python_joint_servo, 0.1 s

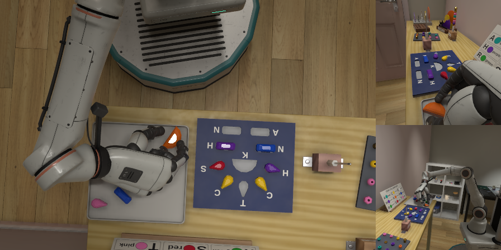R joints 30 22 87 7 112 -109, 537 -80 34, -38 36 -86, 68 73 0, 18, tips 21 39 176, 22 95 178, 9 62 106, -14 57 93, -30 55 84. Torso joints 285. Base. Camera 579 -42 1011, -7 1 -100, 15 99 0
arm.servo_j([0.517, 0.380, 1.512, 0.114, 1.956, -1.903])
arm.gripper.move(0.018)
arm.move_thumb(0.021, 0.039, 0.176)
arm.move_index(0.022, 0.095, 0.178)
arm.move_middle(0.009, 0.062, 0.106)
arm.move_ring(-0.014, 0.057, 0.093)
arm.move_little(-0.030, 0.055, 0.084)
torso.move(0.285)
base.move(0.000, 0.000, 0.000)

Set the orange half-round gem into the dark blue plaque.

arm.servo_j([0.525, 0.382, 1.509, 0.097, 1.975, -1.923])
arm.gripper.move(0.017)
arm.move_index(0.022, 0.094, 0.178)
